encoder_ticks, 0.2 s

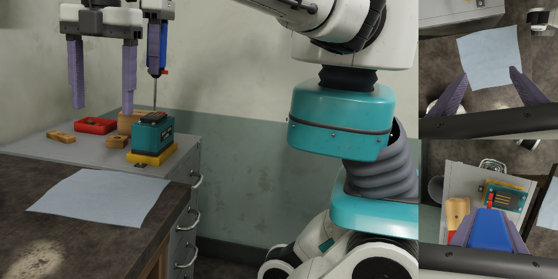R joints 106 6 -92 72 -75 95 -128, 490 9 212, 1 0 -100, -25 97 0, 42. L joints 107 62 -96 109 -79 96 -34, 425 302 178, 0 0 -100, -99 -17 0, 84. Torso joints 270. Base. Camera -1 836 329, 36 -89 -29, -92 -40 7
3254,2121,1006,2868,1190,3126,589,42,3268,2755,955,3285,1144,3140,1664,84,270,0,0,2048

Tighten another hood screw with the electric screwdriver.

3252,2121,1005,2868,1189,3125,589,32,3268,2756,955,3285,1144,3140,1664,84,270,0,0,2048
